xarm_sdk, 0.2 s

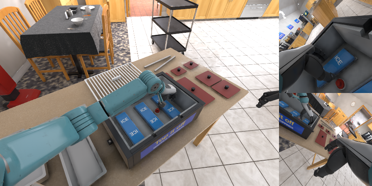R 518 -348 184, 2 1 -100, 82 58 2, 83, tips 15 -1 124, 21 96 126, 4 99 125. L 599 11 45, 8 -1 -100, -77 63 -6, 59, tips 15 -9 125, 21 -83 126, 4 -83 126. Base. Head 16 46. Camera 143 22 561, 67 19 -72, 27 -96 0
right.set_servo_cartesian([517.7, -347.6, 184.3, 179.0, 0.2, 125.1])
right.set_gripper_position(736)
right.move_thumb(15.1, -0.8, 124.2)
right.move_index(20.9, 95.5, 126.2)
right.move_middle(4.2, 99.2, 125.3)
left.set_servo_cartesian([598.9, 10.5, 45.1, -176.3, 2.6, -128.9])
left.set_gripper_position(523)
left.move_thumb(14.8, -8.9, 124.5)
left.move_index(21.4, -82.6, 125.7)
left.move_middle(3.8, -83.4, 125.7)
base.move(0.0, 0.0, 0.0)
head.move(15.9, 46.0)

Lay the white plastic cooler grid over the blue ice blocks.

right.set_gripper_position(563)
right.move_thumb(15.1, 12.2, 124.2)
right.move_index(20.9, 86.5, 125.2)
right.move_middle(4.2, 87.2, 125.3)
left.set_servo_cartesian([599.2, 9.5, 96.1, -176.3, 2.5, -129.0])
left.set_gripper_position(510)
left.move_thumb(14.8, -10.9, 124.5)
left.move_index(21.4, -82.4, 125.7)
left.move_middle(3.8, -83.2, 125.7)
base.move(0.1, 0.0, 0.0)
